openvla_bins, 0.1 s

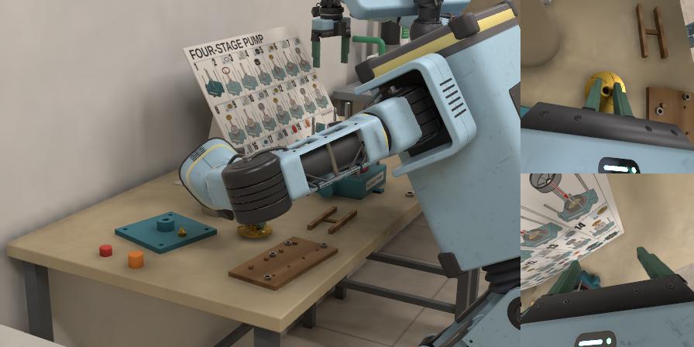R 202 -322 2271, 1 95 30, 77 -20 61, 101. L -11 102 1700, 45 56 69, 75 19 -63, 21. Base. Camera 638, 0 -95 -30

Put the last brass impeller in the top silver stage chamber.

128 128 128 128 128 128 235 135 114 134 128 126 128 1 128 128 128
